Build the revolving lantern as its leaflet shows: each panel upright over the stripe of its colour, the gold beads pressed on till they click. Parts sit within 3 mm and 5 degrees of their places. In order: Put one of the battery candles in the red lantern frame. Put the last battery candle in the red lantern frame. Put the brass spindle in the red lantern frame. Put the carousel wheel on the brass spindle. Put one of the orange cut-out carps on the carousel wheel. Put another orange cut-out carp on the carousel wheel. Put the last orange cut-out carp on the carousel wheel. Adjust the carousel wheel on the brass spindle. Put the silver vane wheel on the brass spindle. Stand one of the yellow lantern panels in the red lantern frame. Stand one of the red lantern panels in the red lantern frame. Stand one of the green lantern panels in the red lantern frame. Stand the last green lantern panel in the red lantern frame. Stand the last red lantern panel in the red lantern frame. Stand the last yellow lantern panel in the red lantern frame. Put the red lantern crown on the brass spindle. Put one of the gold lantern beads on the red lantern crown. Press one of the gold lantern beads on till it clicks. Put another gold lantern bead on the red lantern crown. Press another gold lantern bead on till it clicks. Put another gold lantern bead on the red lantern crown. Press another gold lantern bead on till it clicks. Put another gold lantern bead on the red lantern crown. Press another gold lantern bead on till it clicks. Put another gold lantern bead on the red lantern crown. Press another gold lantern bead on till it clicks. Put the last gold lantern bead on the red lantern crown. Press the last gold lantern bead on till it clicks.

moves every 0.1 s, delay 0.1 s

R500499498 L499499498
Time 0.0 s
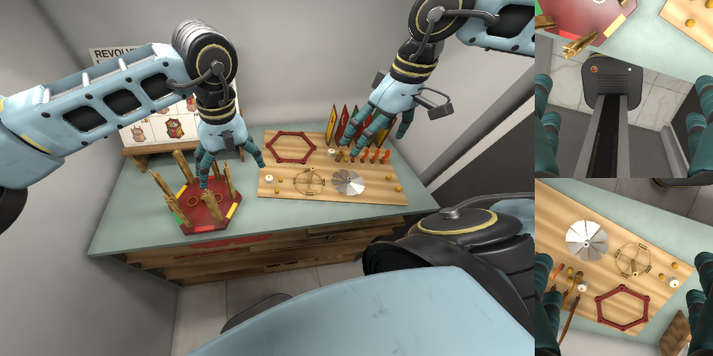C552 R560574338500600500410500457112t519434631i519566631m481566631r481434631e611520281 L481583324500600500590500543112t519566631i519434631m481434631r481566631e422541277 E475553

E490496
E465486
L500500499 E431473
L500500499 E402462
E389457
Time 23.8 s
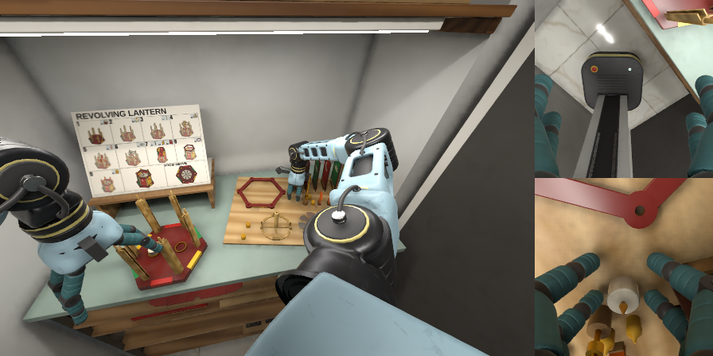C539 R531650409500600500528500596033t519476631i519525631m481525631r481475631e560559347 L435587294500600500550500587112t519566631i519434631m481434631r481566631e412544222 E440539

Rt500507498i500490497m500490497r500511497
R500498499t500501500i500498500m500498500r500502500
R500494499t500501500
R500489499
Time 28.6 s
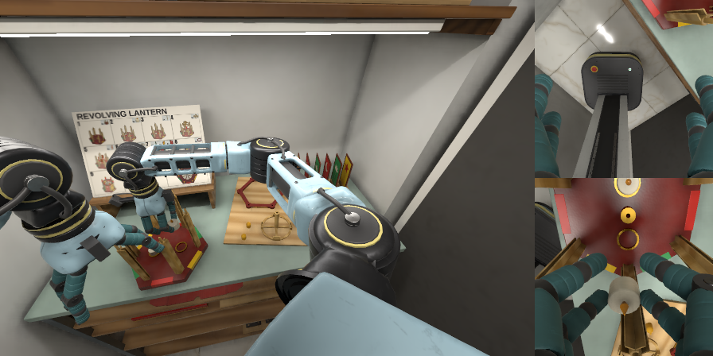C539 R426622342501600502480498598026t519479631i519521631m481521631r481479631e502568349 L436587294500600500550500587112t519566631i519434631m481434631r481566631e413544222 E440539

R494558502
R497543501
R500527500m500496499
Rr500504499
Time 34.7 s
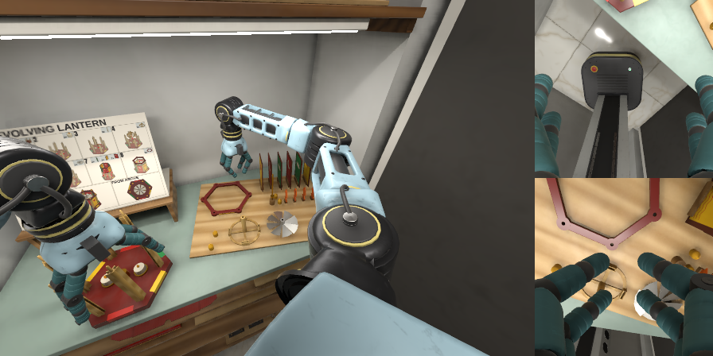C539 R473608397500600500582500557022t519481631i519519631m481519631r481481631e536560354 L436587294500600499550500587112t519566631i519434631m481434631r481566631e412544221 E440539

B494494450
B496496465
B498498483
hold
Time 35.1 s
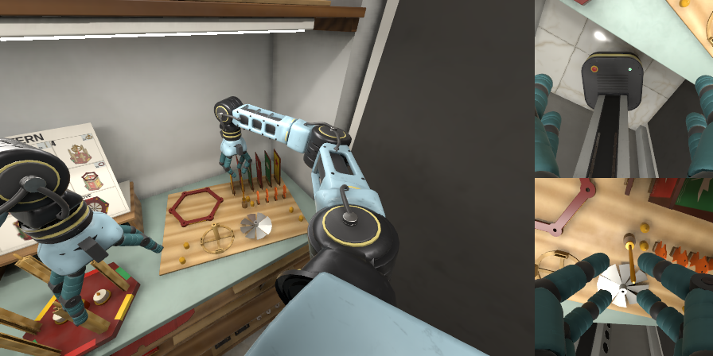C539 R472608397499600500582500557022t519481631i519519631m481519631r481481631e536560354 L435587294500600500550500587112t519566631i519434631m481434631r481566631e412544221 E440539

R499499498
hold
hold
hold
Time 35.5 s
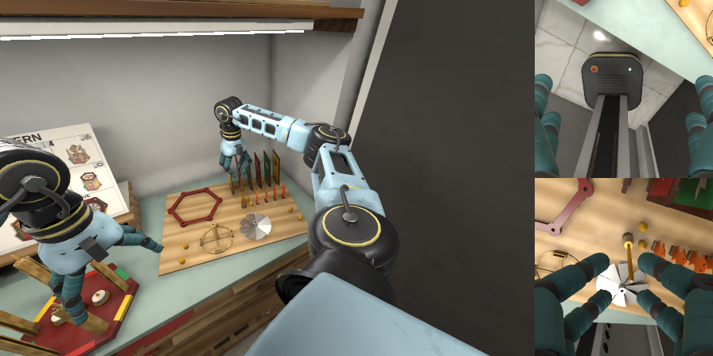C539 R473608397500600500582500557022t519481631i519519631m481519631r481481631e537560354 L436587294500600500550500587112t519566631i519434631m481434631r481566631e413544222 E440539

R504501503500501500500
R505502507500502500500
R505503507
R504501504
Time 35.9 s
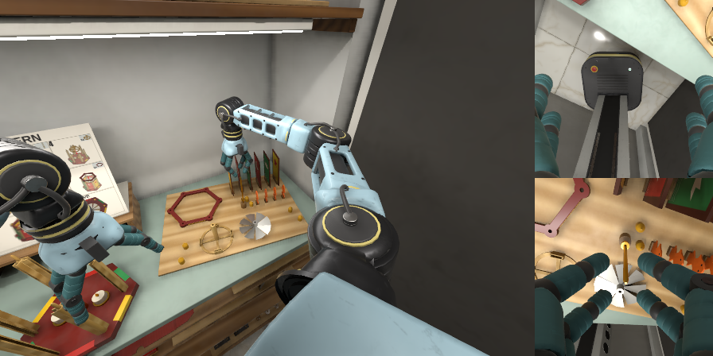C539 R474608399500600500583500556022t519481631i519519631m481519631r481481631e537560354 L436587294500600500550500587112t519566631i519434631m481434631r481566631e413544222 E440539

hold
hold
hold
hold
R498507498
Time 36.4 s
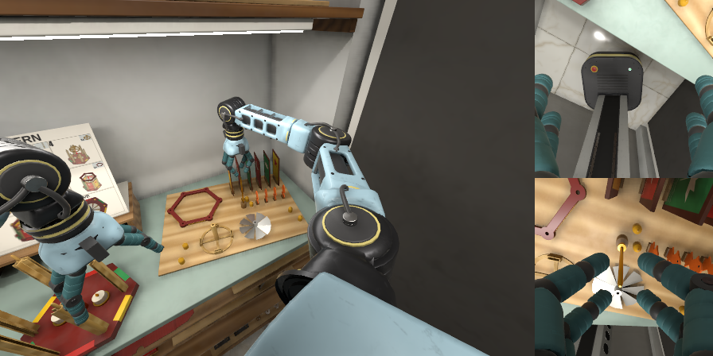C539 R474609399500600500583500555022t519481631i519519631m481519631r481481631e537560354 L436587294500600500550500587112t519566631i519434631m481434631r481566631e413544222 E440539

R497515497500501500500
R497522497
R499524498
R500518498
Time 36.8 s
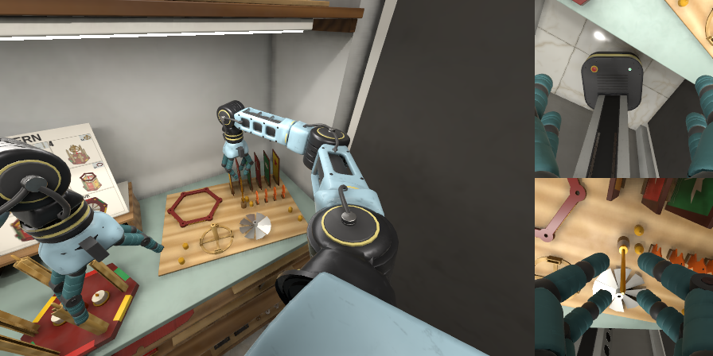C539 R473613399500600500584500555022t519481631i519519631m481519631r481481631e536561354 L436587294500600500550500587112t519566631i519434631m481434631r481566631e413544222 E440539

hold
hold
hold
hold
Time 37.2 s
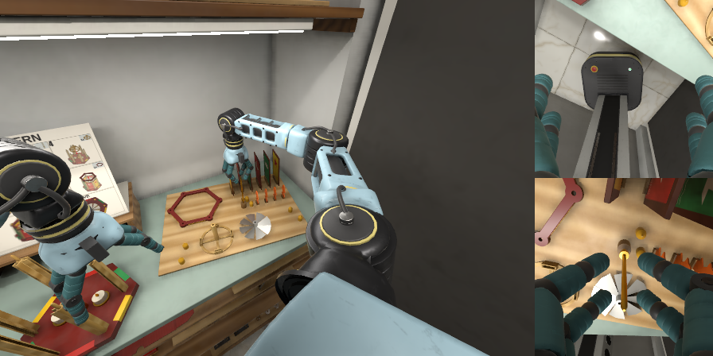C539 R473617399500600500584500555022t519481631i519519631m481519631r481481631e536562354 L436587294500600500550500587112t519566631i519434631m481434631r481566631e413544222 E440539

Rt500505500i500495500m500496500r500505500
hold
Rt500506500i500495500m500496500r500505500
Rt500506500i500495500m500496500r500505500
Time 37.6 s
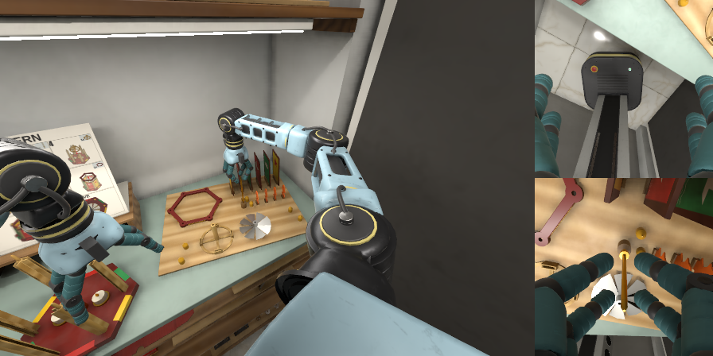C539 R473617399500600500584500555013t519486631i519515631m481516631r481485631e536562354 L436587294500600500550500587112t519566631i519434631m481434631r481566631e413544222 E440539

Rt500505500i500495500m500496500r500505500
Rt500506500i500495500m500496500r500505500
Rt500506500i500495500m500496500r500505500
Rt500505500i500495500m500496500r500505500
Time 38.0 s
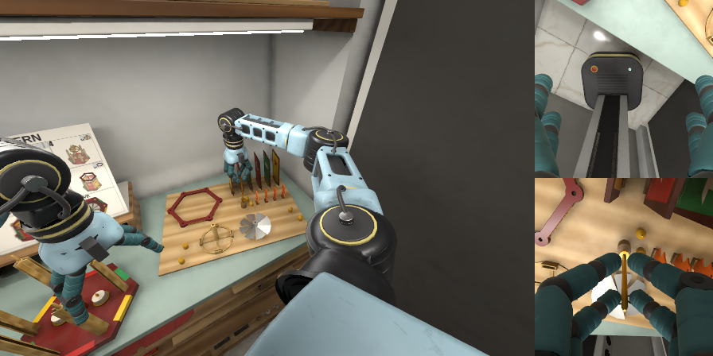C539 R473617399500600500584500555001t519493631i519510631m481512631r481491631e536562354 L436587294500600500550500587112t519566631i519434631m481434631r481566631e413544222 E440539

R500494498i500495500m500496500r500505500
R500485498t500502499i500496498m500497499r500504498
R500472496t500503498i500495497m500496498r500505497
R500459493i500496497
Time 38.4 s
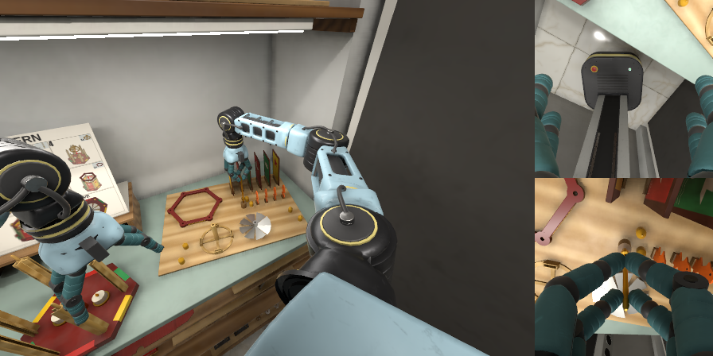C539 R473614399500600500584500555000t519494631i519507631m481511631r481492631e536561354 L436587294500600500550500587112t519566631i519434631m481434631r481566631e413544222 E440539

R498455481500499500500
R494459463500497500500
R489466447500495500500
R483471438500494499500
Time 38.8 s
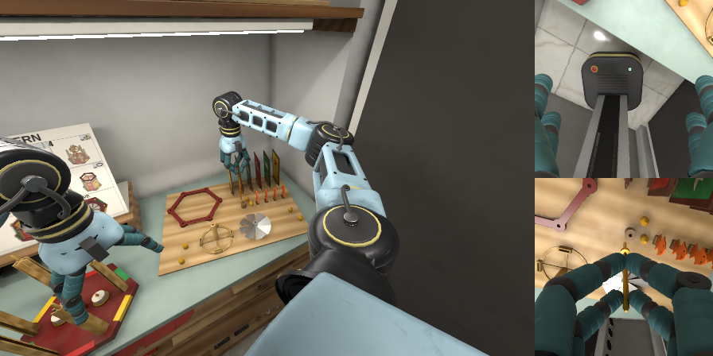C539 R472601390499600501582500557000t519495631i519508631m481511631r481492631e539559354 L436587294500600500550500587112t519566631i519434631m481434631r481566631e413544222 E440539

R477473436500494499500
R470473438499494499500
R464473442499494500500
R457472447499493500500
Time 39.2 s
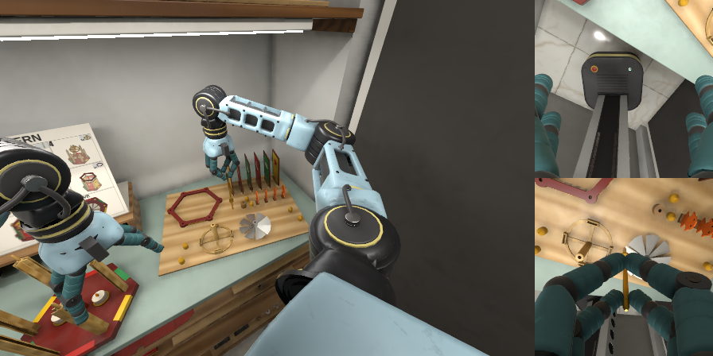C539 R463593372500600501579499562000t519495631i519508631m481511631r481492631e536558355 L436587294500600500550500587112t519566631i519434631m481434631r481566631e413544222 E440539

R451480454499493500500t500502499e453497502
R447496461499493500500e448498500
R444513470499494500500
R443528477500494500500
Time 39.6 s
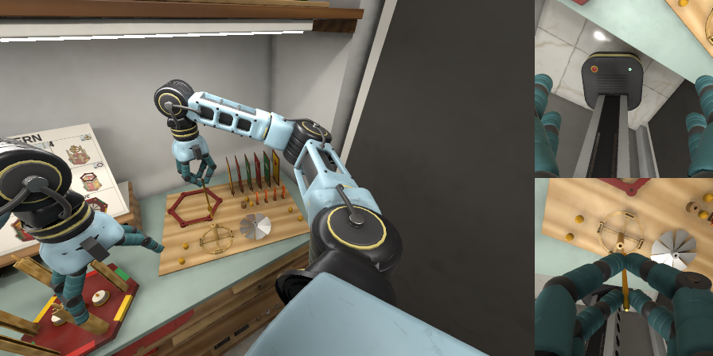C539 R448590359500600500574500567000t519495631i519508631m481511631r481492631e521557355 L436587294500600500550500587112t519566631i519434631m481434631r481566631e413544222 E440539

R445535483500495500500t500502499
R448537488500495501500i500497498
R455533492500496501500
R464526495i500497499
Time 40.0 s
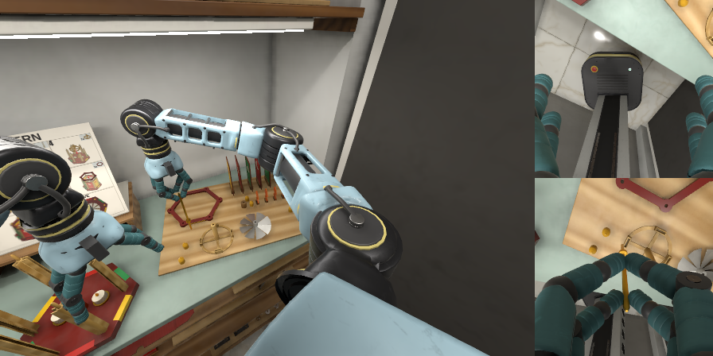C539 R431600355501600499570500571000t519495631i519508630m481511631r481492631e506560352 L436587294500600500550500587112t519566631i519434631m481434631r481566631e413544222 E440539

R475517497501498501500
R487510498
hold
hold
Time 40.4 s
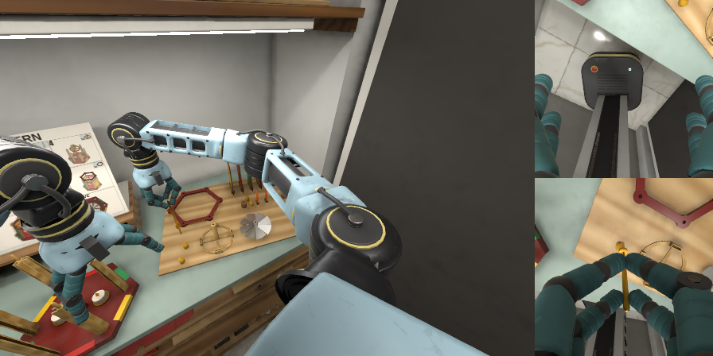C539 R425605355501600500569500572000t519495631i519508631m481511631r481492631e501562349 L436587294500600500550500587112t519566631i519434631m481434631r481566631e413544222 E440539

hold
hold
hold
hold
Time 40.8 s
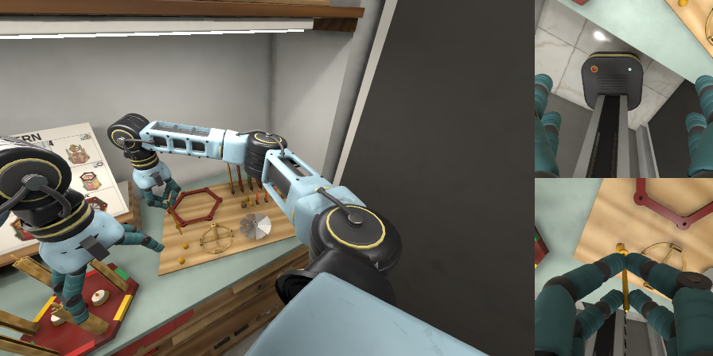C539 R425605355500600500569500572000t519495631i519508631m481511631r481492631e501562349 L436587294500600500550500587112t519566631i519434631m481434631r481566631e413544222 E440539

hold
hold
hold
R500495498e498497499 L500496498e500497501
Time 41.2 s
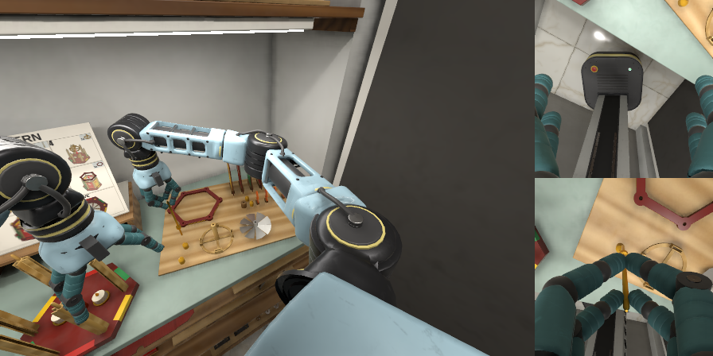C539 R425605355500600500569500572000t519495631i519508631m481511631r481492631e501562349 L436587294500600500550500587112t519566631i519434631m481434631r481566631e413544222 E440539

R500488498e498490499 L500489498e500490501
R500481498e498482499 L500481498e500482501
R501477498e499478499 L501478498e500478501
R501480498e499480499 L501480498e500481500
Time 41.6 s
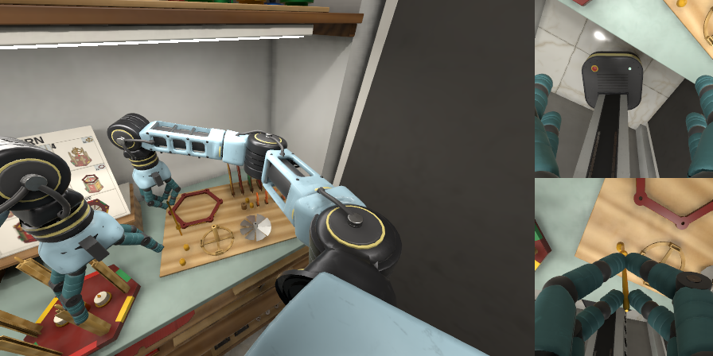C539 R425605355500600500569500572000t519495631i519508631m481511631r481492631e501562349 L436587294500600500550500587112t519566631i519434631m481434631r481566631e413544222 E440539

Le500488500
hold
R500497499
hold
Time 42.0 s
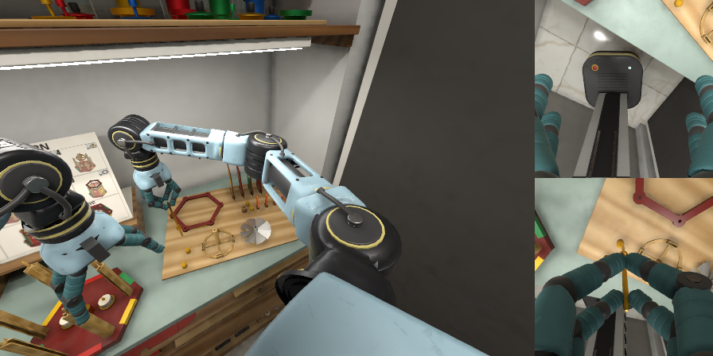C539 R425606355500600500569500572000t519495631i519508631m481511631r481492631e501562349 L436587294500600500550500587112t519566631i519434631m481434631r481566631e413544222 E440539

hold
hold
hold
hold
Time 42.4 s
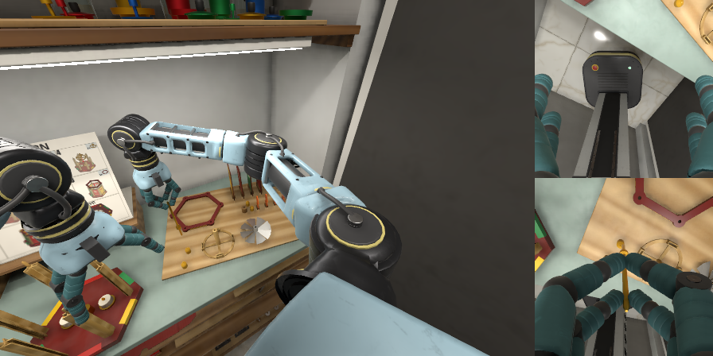C539 R425605355500600500569500572000t519495631i519508631m481511631r481492631e501562349 L436587294500600500550500587112t519566631i519434631m481434631r481566631e413544222 E440539

hold
B501501507
B502503521
Ri500496498 B503505539
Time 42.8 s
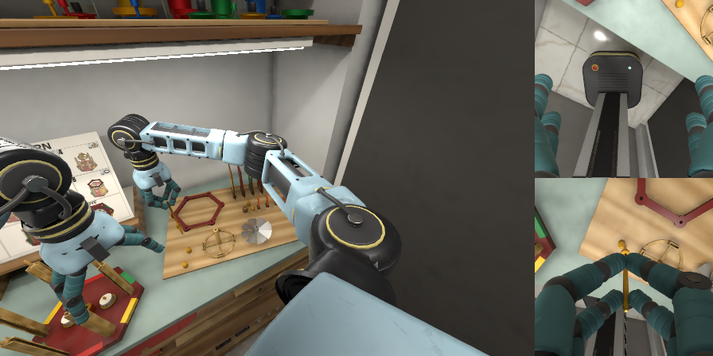C539 R425605355500600500569500572000t519495631i519508631m481511631r481492631e500562349 L436587294500600499550501587112t519566631i519434631m481434631r481566631e412544221 E440539

B504507554
B506508564
B506508569
B506508568
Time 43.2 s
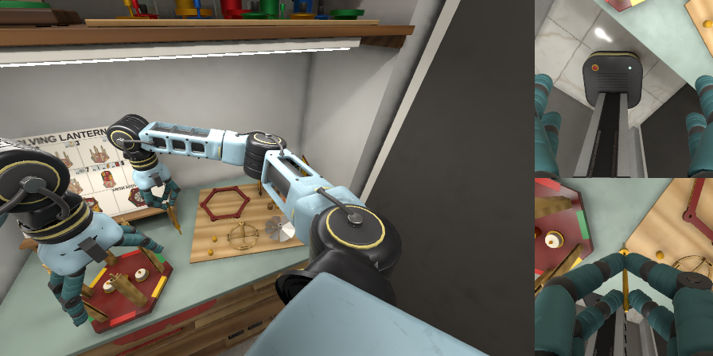C539 R425605355500600500569500572000t519495631i519508630m481511631r481492631e501562349 L436587294500600500550500587112t519566631i519434631m481434631r481566631e413544222 E440539

B505508562
B505507550
B503504534
B501502516
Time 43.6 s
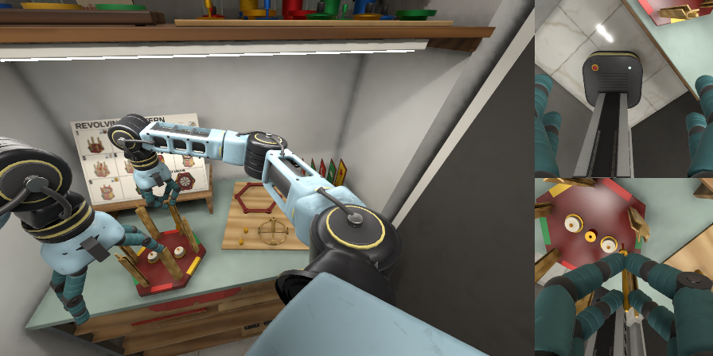C539 R425605355500600500569499572000t519495631i519508630m481511631r481492631e501562350 L436587294500600500550500587112t519566631i519434631m481434631r481566631e414544223 E440539

hold
R503499500500500501500
hold
hold
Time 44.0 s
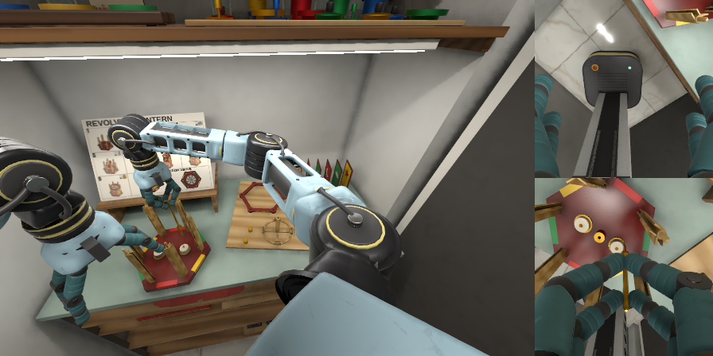C539 R425605355500600500569500572000t519495631i519508630m481511631r481492631e500562349 L436587294500600500550500587112t519566631i519434631m481434631r481566631e413544222 E440539

Ri500497499
hold
hold
hold
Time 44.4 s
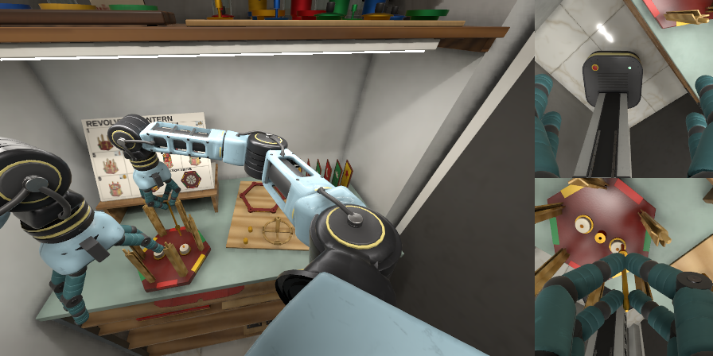C539 R425605355500600500569500572000t519495631i519508630m481511631r481492631e501562350 L436587294500600500550500587112t519566631i519434631m481434631r481566631e413544222 E440539

hold
hold
hold
hold
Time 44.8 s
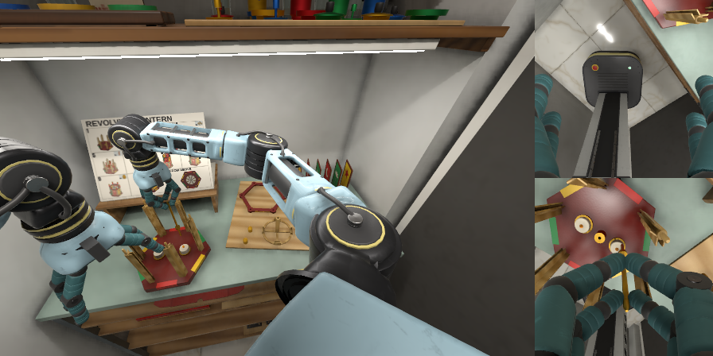C539 R425605355500600500569500572000t519495631i519508630m481511631r481492631e501562349 L436587294500600500550500587112t519566631i519434631m481434631r481566631e413544222 E440539

hold
hold
hold
hold
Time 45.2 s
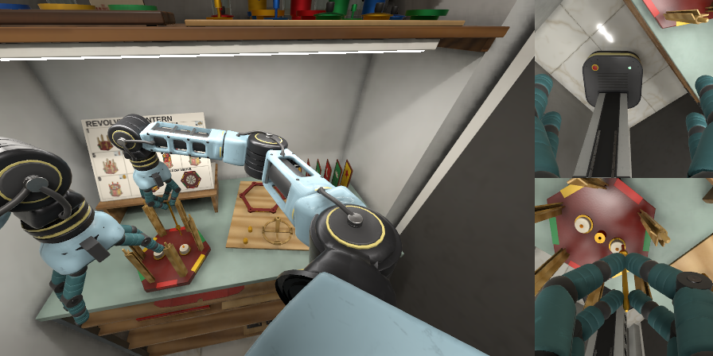C539 R425605355500600500569500572000t519495631i519508630m481511631r481492631e501562349 L436587294500600500550500587112t519566631i519434631m481434631r481566631e413544222 E440539

R495503493500497500500
R488507487501494500500
R480512480501490499500
R475515476501488499500
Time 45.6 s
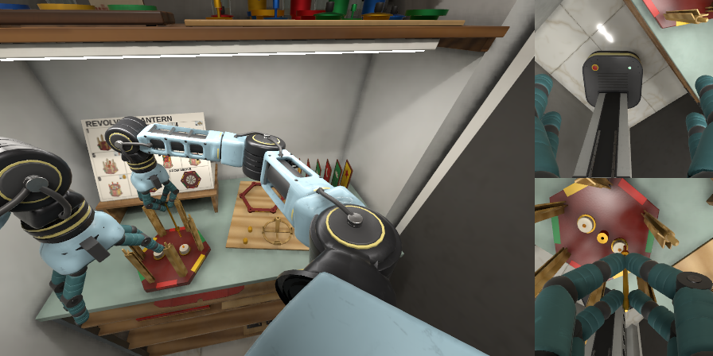C539 R422607352500600501565500576000t519495631i519508630m481511631r481492631e498563348 L436587294500600500550500587112t519566631i519434631m481434631r481566631e413544222 E440539

R476515476501488499500
R480513480501490500500
R488508486
hold
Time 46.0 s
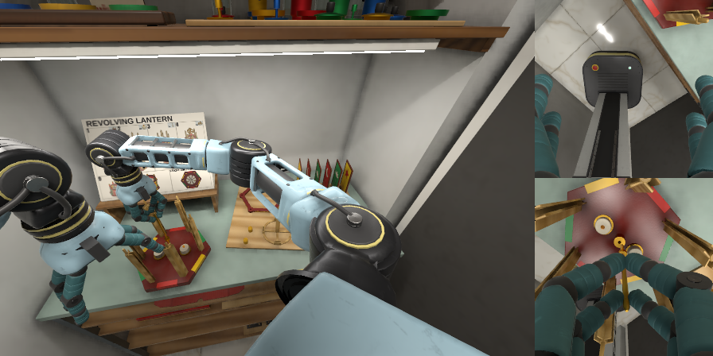C539 R415612346501600501556498583000t519495631i519508630m481511631r481492631e492564344 L436587294500600500550500587112t519566631i519434631m481434631r481566631e413544222 E440539

hold
hold
hold
hold
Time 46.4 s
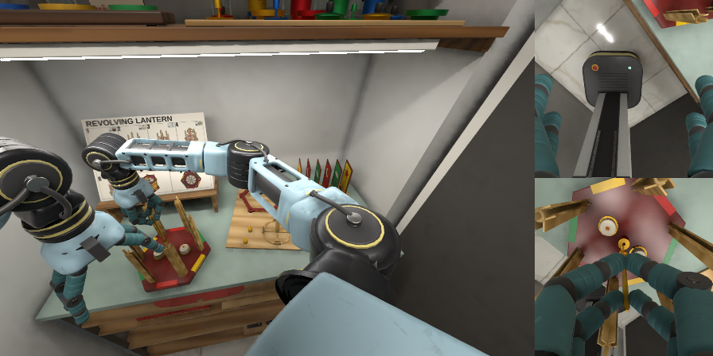C539 R415612345500600501555499583000t519495631i519508630m481511631r481492631e491564344 L436587294500600500550500587112t519566631i519434631m481434631r481566631e413544222 E440539

R500501499501500500500
R500503499502500499500
hold
hold
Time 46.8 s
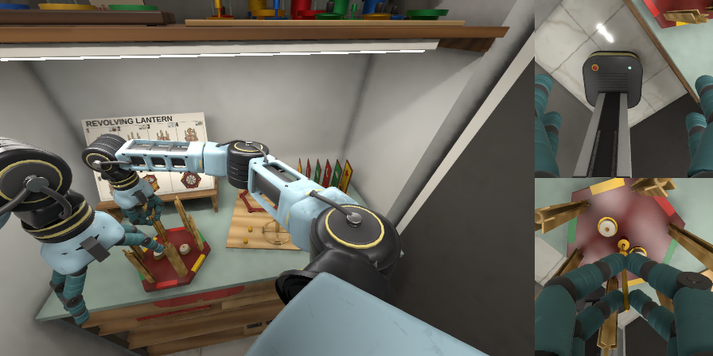C539 R414613345501600503555497583000t519495631i519508630m481511631r481492631e491564344 L436587294500600500550500587112t519566631i519434631m481434631r481566631e413544222 E440539

hold
hold
hold
hold
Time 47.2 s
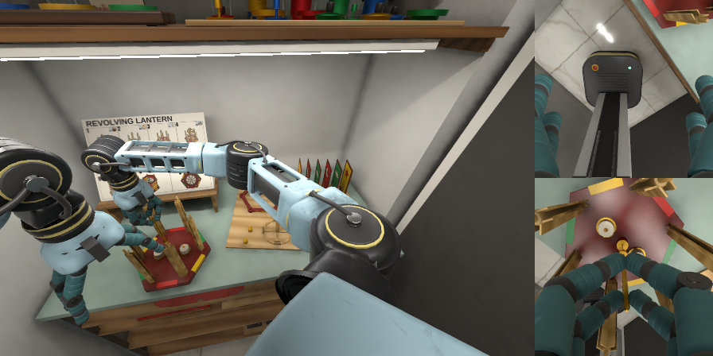C539 R414613346501600503555497583000t519495631i519508630m481511631r481492631e490564344 L436587294500600500550500587112t519566631i519434631m481434631r481566631e413544222 E440539

R501499498
hold
hold
R502501498
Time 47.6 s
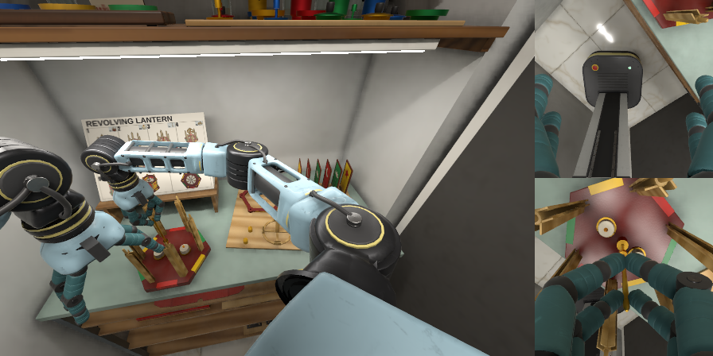C539 R415613345501600503555497583000t519495631i519508630m481511631r481492631e491564344 L436587294500600500550500587112t519566631i519434631m481434631r481566631e413544222 E440539

R502502498
R502504498
R501505499
R501507499
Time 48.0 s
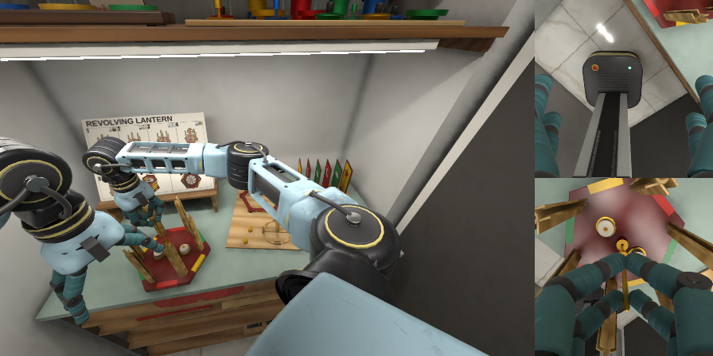C539 R415614345501600503555497583000t519495631i519508630m481511631r481492631e491565344 L436587294500600500550500587112t519566631i519434631m481434631r481566631e413544222 E440539

R500508499
R500510498
R500511498
R501513498
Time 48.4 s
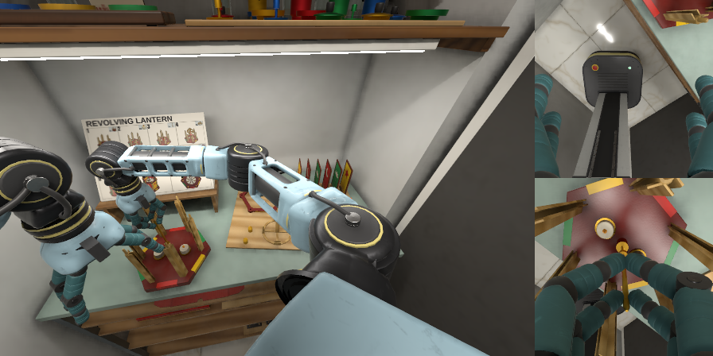C539 R415618345501600503555497583000t519495631i519508630m481511631r481492631e491566344 L436587294500600500550500587112t519566631i519434631m481434631r481566631e413544222 E440539

R501513498
R501509499
hold
hold
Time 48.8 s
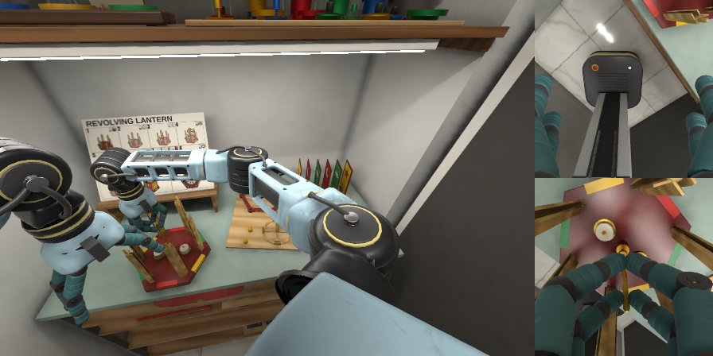C539 R415621345501600503555497583000t519495631i519508630m481511631r481493631e491567344 L436587294500600500550500587112t519566631i519434631m481434631r481566631e413544222 E440539

Ri500496498
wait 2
Rt500501499i500498499r500503499
Rt500495500i500503500m500500499r500498500
Rt500490501i500508501m500504500r500492501
Rt500489501i500509501m500505501r500491501
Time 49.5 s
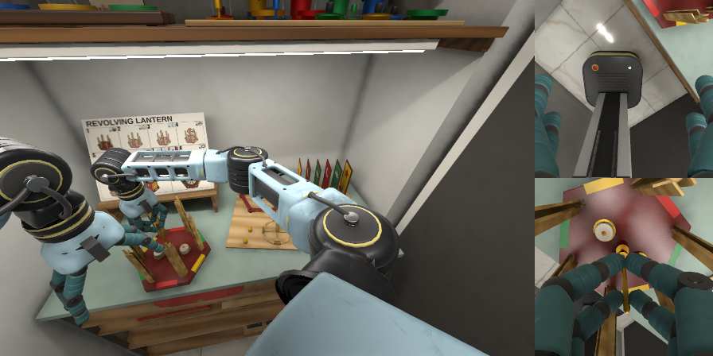C539 R415621346501600503555497583004t519490631i519510630m481512631r481490631e491567344 L436587294500600500550500587112t519566631i519434631m481434631r481566631e413544222 E440539

Rm500505501r500492501
Rr500495500
R501499498
hold
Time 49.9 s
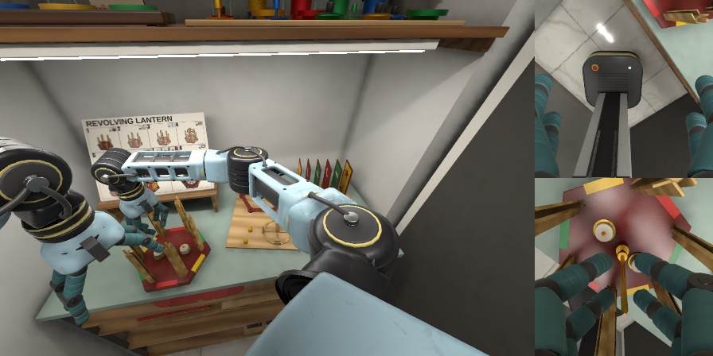C539 R415621345501600503555497583018t519483631i519517631m481517631r481483631e491567344 L436587294500600500550500587112t519566631i519434631m481434631r481566631e413544222 E440539

R502494499
R503485499
R507472500500501500500
R513459502500502500500
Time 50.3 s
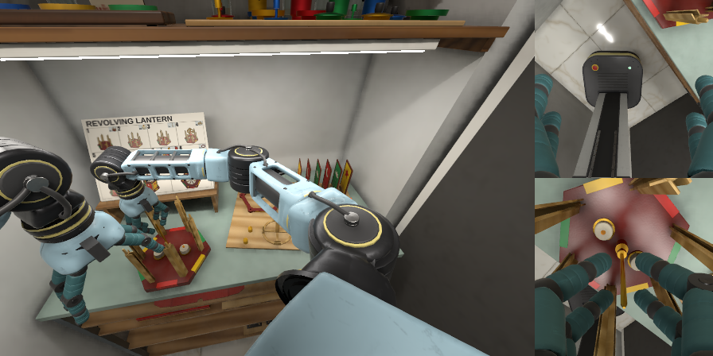C539 R416618346501600503556497583018t519483631i519517631m481517631r481482631e492566344 L436587294500600500550500587112t519566631i519434631m481434631r481566631e413544222 E440539

R525456505500505500500t500494500i500506500m500506500r500494500
R541462510500508500500
R556471514500510500500
R565477517499512500500r500498500
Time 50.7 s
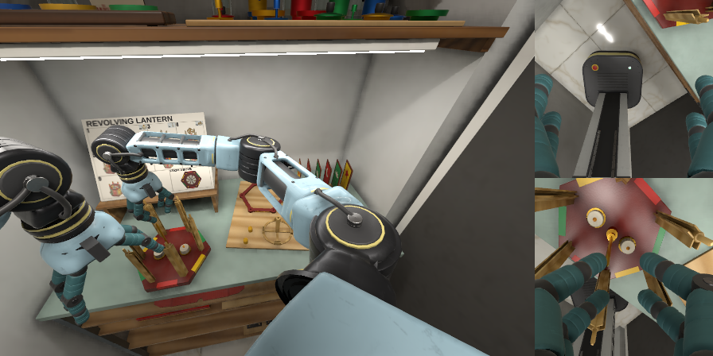C539 R426606349500600503561497579029t519477631i519522631m481522632r481477631e501562350 L436587294500600500550500587112t519566631i519434631m481434631r481566631e413544222 E440539

R569484518499512500500
R569493518499513499500
R568505517499513499500
R566516517499513499500
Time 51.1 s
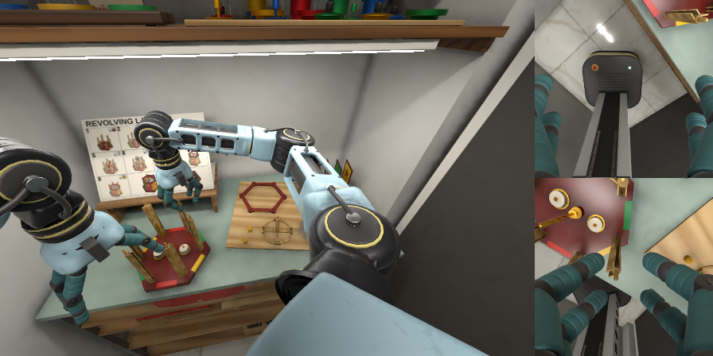C539 R446603355500600503571498570030t519477631i519523631m481523632r481477631e521561355 L436587294500600500550500587112t519566631i519434631m481434631r481566631e413544222 E440539

R566524517499512499500
R566528517499512499500
R566530517499512499500
R565531517499512500500
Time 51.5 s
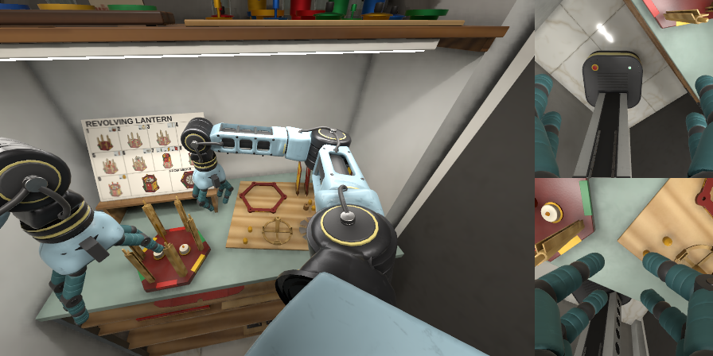C539 R466611360500600502580499560030t519477631i519523631m481523632r481477631e542560353 L436587294500600500550500587112t519566631i519434631m481434631r481566631e413544222 E440539

R564531517499512500500
R564530517499512500500
R564530517500512500500
R565530517500512500500
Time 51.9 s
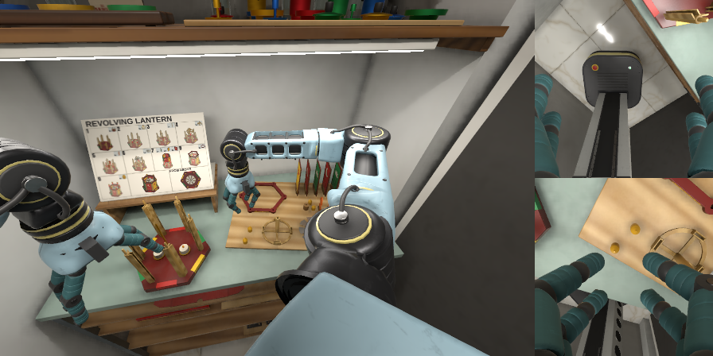C539 R486621366500600501587500550030t519477631i519523631m481523632r481477631e559556347 L436587294500600500550500587112t519566631i519434631m481434631r481566631e412544222 E440539

R562529516500512500500
R558528515500511500500
R549526512500509500500e520491484
R537524509500507500500
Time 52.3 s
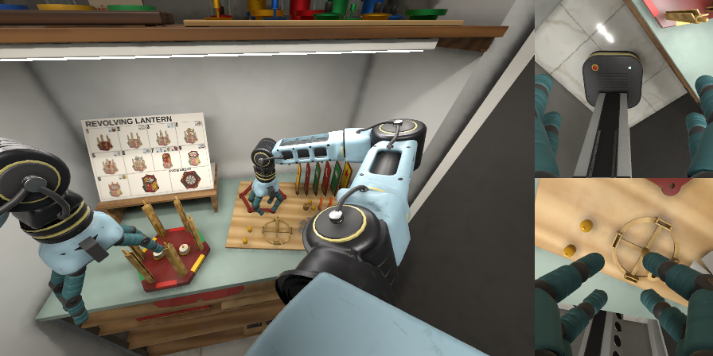C539 R503630372500600500592500539030t519477631i519523631m481523632r481477631e569550341 L435587294500600500550500587112t519566631i519434631m481434631r481566631e412544222 E440539

R523518505
R512511502
hold
hold
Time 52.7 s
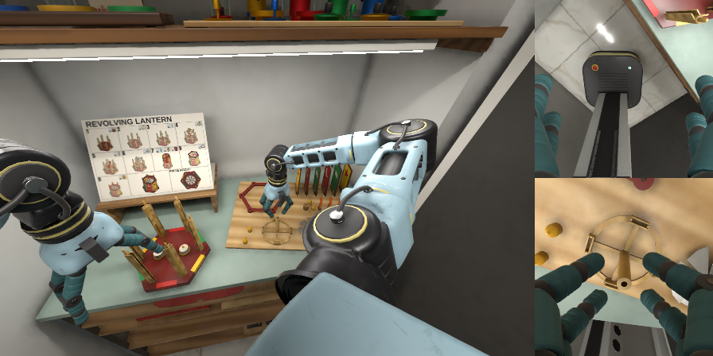C539 R509635373500600500594500535030t519477631i519523631m481523632r481477631e571550339 L435587294500600500550500587112t519566631i519434631m481434631r481566631e412545222 E440539

hold
hold
R500506499
R499514499
R499520499
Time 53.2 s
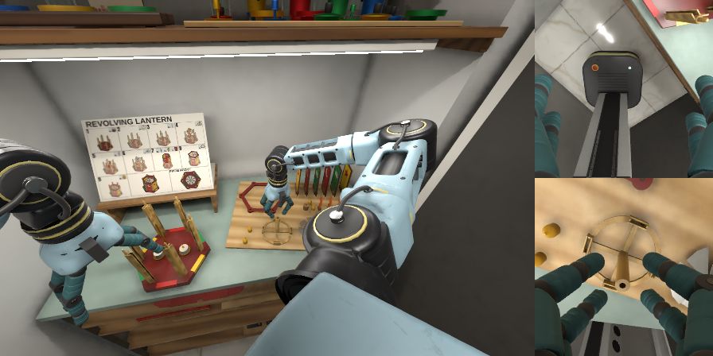C539 R509637373500600500594500535030t519477631i519523631m481523632r481477631e571550339 L435587294500600500550500587112t519566631i519434631m481434631r481566631e412545222 E440539

R499521499
R500515499
hold
R501503498
